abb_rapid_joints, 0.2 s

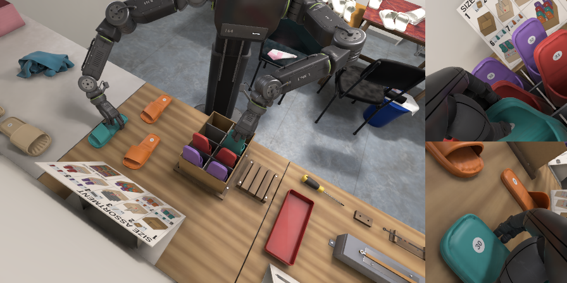R joints 32 73 -66 54 145 -53 -117, 416 -551 813, 15 -8 -99, 51 86 0, 71, tips 13 -2 104, 20 81 105, 5 82 105, -8 34 55, -18 33 50. L joints 98 20 -109 91 68 -46 54, 578 -27 1027, -1 -3 -100, -86 50 -1, 7, tips 13 -30 104, 19 -50 105, 5 -50 105, -8 -35 48, -18 -35 43. Torso joints 785. Base. Camera 1003 -183 1690, -51 9 -86, -1 99 11
T_ROB_R: MoveAbsJ [32.4,72.8,-66.3,53.6,145.5,-52.7,-117.0], vmax, fine, tool0;
T_ROB_R: g_MoveTo 70.8;
T_ROB_R: Set_thumb [13.0,-1.5,104.2];
T_ROB_R: Set_index [19.7,81.5,105.2];
T_ROB_R: Set_middle [5.3,82.3,105.3];
T_ROB_R: Set_ring [-8.4,34.1,55.3];
T_ROB_R: Set_little [-18.1,32.7,49.5];
T_ROB_L: MoveAbsJ [98.2,20.2,-108.6,90.6,68.2,-46.2,53.7], vmax, fine, tool0;
T_ROB_L: g_MoveTo 7.3;
T_ROB_L: Set_thumb [12.6,-29.7,104.2];
T_ROB_L: Set_index [19.3,-49.5,105.1];
T_ROB_L: Set_middle [4.8,-49.7,105.1];
T_ROB_L: Set_ring [-8.1,-35.4,47.5];
T_ROB_L: Set_little [-18.4,-35.2,43.1];
Set_torso [785.4];
Set_base [0.0,0.0,0.0];

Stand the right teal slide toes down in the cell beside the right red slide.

T_ROB_R: MoveAbsJ [32.4,72.6,-66.3,53.2,145.4,-52.6,-117.1], vmax, fine, tool0;
T_ROB_R: g_MoveTo 53.1;
T_ROB_R: Set_thumb [13.0,5.5,104.2];
T_ROB_R: Set_index [19.7,76.5,105.3];
T_ROB_R: Set_middle [5.3,77.3,105.3];
T_ROB_R: Set_ring [-8.4,34.1,55.5];
T_ROB_R: Set_little [-17.8,32.7,49.6];
T_ROB_L: MoveAbsJ [93.7,20.8,-109.0,88.0,66.9,-42.0,52.8], vmax, fine, tool0;
T_ROB_L: g_MoveTo 0.0;
T_ROB_L: Set_thumb [13.9,-44.6,98.6];
T_ROB_L: Set_index [18.6,-42.2,102.9];
T_ROB_L: Set_middle [4.6,-43.1,102.3];
T_ROB_L: Set_ring [-8.2,-34.7,48.2];
T_ROB_L: Set_little [-18.2,-35.3,43.1];
Set_base [0.2,-0.1,0.0];
